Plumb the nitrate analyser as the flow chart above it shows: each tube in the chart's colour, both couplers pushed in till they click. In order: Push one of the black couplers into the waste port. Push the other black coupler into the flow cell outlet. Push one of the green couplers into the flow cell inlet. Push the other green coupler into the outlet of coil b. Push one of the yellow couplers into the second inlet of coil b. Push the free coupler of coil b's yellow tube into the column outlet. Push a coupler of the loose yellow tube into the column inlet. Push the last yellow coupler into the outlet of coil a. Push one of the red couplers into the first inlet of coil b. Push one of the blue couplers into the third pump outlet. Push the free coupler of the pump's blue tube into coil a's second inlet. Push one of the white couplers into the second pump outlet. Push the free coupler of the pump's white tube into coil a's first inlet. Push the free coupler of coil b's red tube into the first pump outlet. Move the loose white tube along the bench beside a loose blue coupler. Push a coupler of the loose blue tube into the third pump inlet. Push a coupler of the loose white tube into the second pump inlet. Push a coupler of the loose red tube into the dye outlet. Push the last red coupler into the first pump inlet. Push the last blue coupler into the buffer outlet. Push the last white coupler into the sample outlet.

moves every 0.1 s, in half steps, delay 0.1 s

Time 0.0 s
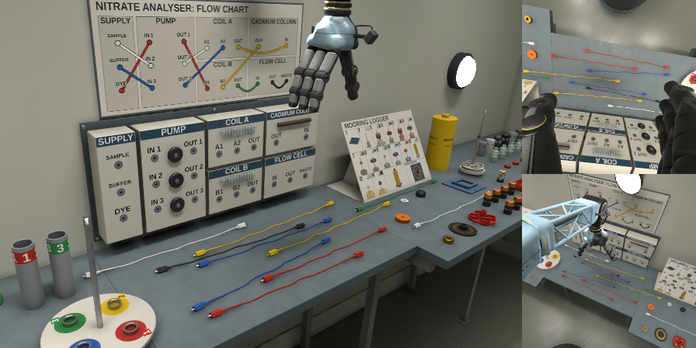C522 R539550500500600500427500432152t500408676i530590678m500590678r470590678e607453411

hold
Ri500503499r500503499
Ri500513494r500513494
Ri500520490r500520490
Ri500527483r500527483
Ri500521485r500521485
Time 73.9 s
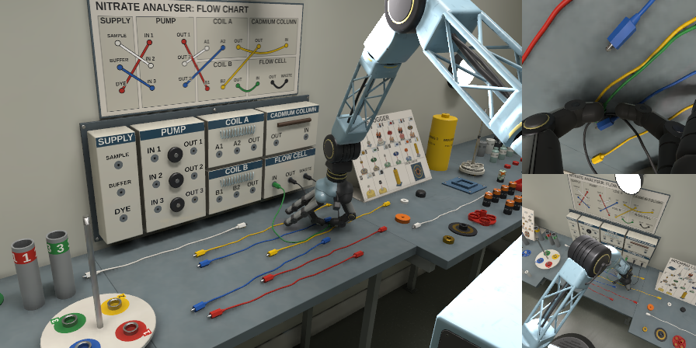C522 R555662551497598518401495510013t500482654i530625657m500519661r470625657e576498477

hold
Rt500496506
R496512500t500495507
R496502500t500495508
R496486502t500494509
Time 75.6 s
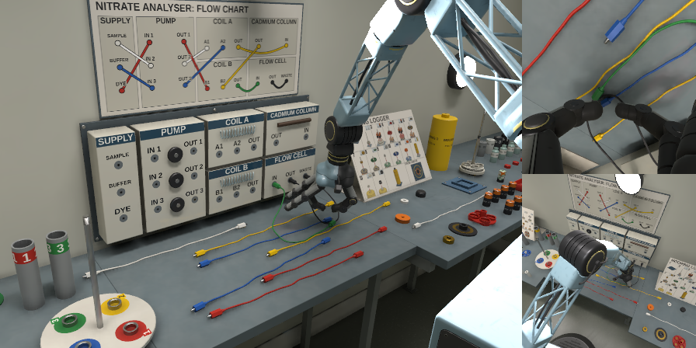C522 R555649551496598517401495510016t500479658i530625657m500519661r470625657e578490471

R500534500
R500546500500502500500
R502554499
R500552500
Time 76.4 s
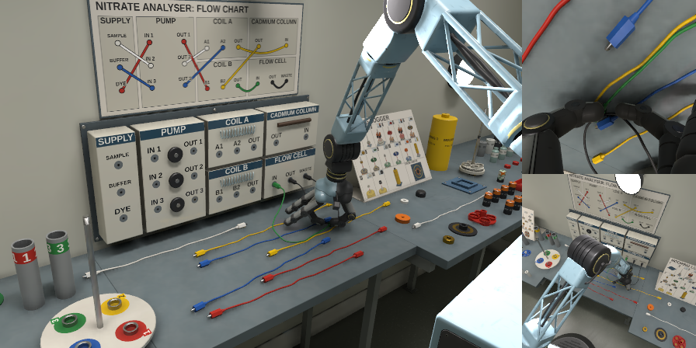C522 R555662551497598518401495511013t500482653i530625657m500519661r470625657e576499477

R497514499t500496506
Rt500495507
Rt500494508
R498510501t500493508
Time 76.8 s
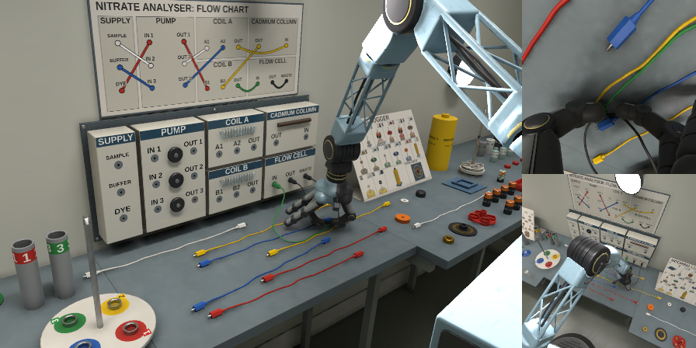C522 R555662551497598518401495511013t500482653i530625657m500519661r470625657e575499477

R498498501t500492509
R498482501t500492509
R500456500t500493508
R502438499t500495505
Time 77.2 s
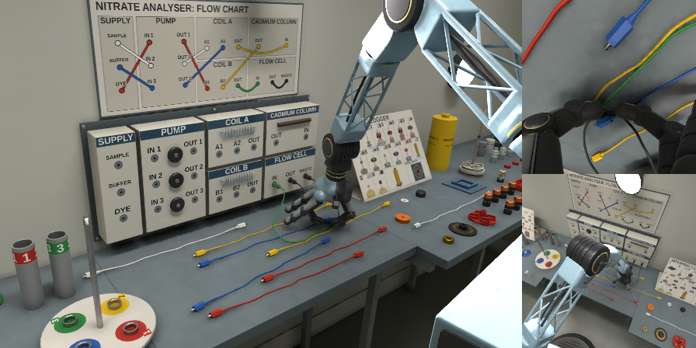C522 R555660551497598518401495511018t500477661i530625657m500519661r470625657e576496475

R500438500t500502498
R500460500t500504495
R500484500t500504495
hold
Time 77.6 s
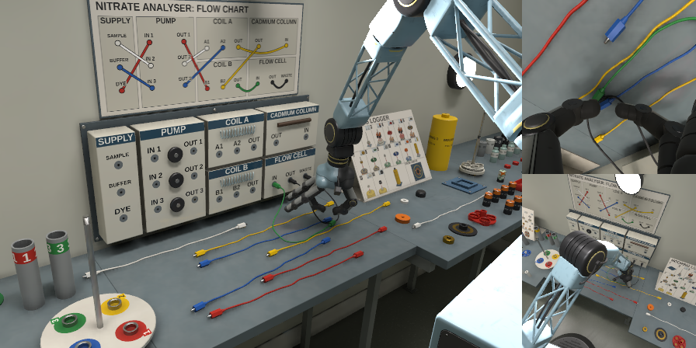C522 R555649551497598518401495511018t500477660i530625657m500519661r470625657e578490471

hold
R500508500500506500500
R499516498502514499500
R499526498504526498500
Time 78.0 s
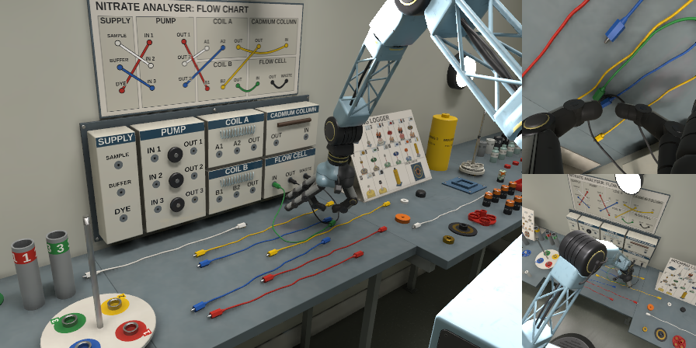C522 R555650551497598518401495514016t500479658i530625657m500519661r470625657e576491471

R500536496504536498500
R502546495504534500500
R501550497504524500500
R502542499502512499500
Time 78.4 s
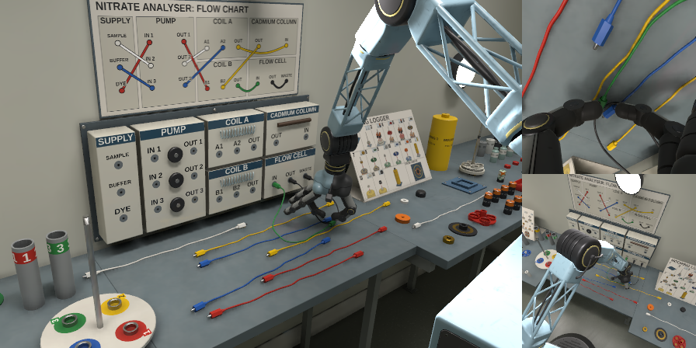C522 R555658551502598520407494535016t500479658i530625657m500519661r470625657e567497471

R500528500
R500514500
hold
hold
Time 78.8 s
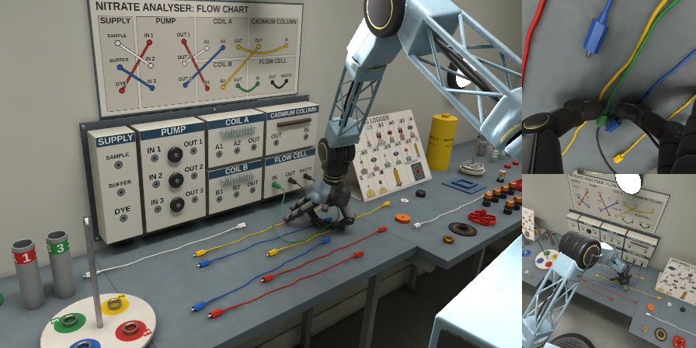C522 R555663551503598521408495538016t500479658i530625657m500519661r470625657e565500473

R499502498
hold
R500506500
R500506500
R500500500t500500501
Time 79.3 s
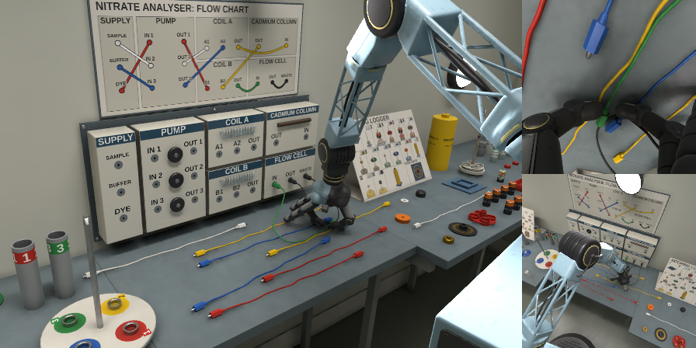C522 R556663550503598521408495538016t500479657i530625657m500519661r470625657e565500473

R498498501
hold
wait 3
R502500499t500501500m500498499
R504500500t500505500m500494499
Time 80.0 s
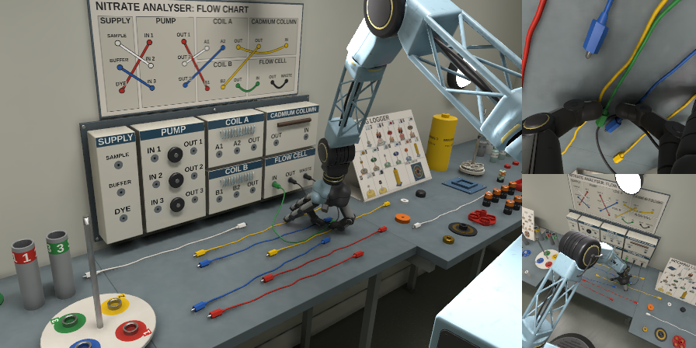C522 R555663550503598521408495538016t500479658i530625657m500519661r470625657e565499472

hold
Rt500504500m500495500
R502500499t500504500m500495500
Rm500495500
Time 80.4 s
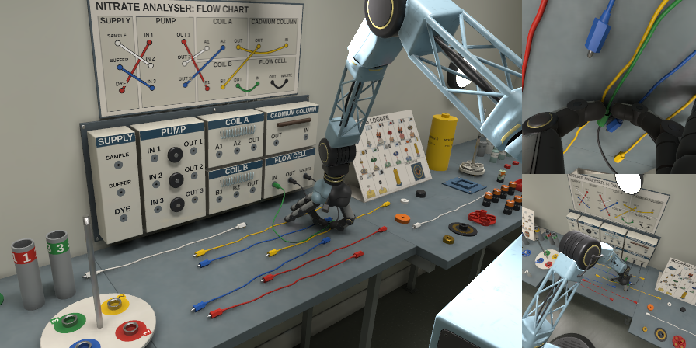C522 R556663551503598521408495538005t500484658i530625657m500513660r470625657e566499473

R500492500t500504500m500495500
R500482500t500504500m500495500
R500466500t500504498m500494497r500499501
R502458499t500512491i500496503m500480486r500496503
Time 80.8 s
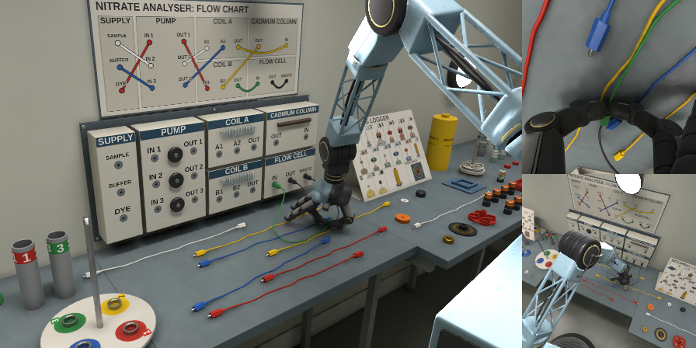C522 R556661551503598521408495538000t500487659i530625657m500508661r470625657e566497471

R500462500t500520486i500493506m500470476r500493506
R500474500t500521485i500493506m500468474r500493506
R500488500i500492506r500492506
Ri500492506m500469475r500492506
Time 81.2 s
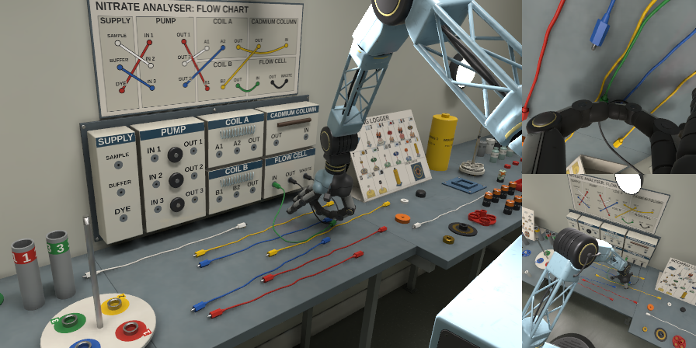C522 R556654550503598521408495538000t500490656i530618663m500505658r470618663e567493469

Ri500492506r500492506
Rt500518487i500492505m500471477r500492505
Rt500516489i500493504m500474480r500493504
Rt500509493i500501499m500483487r500501499
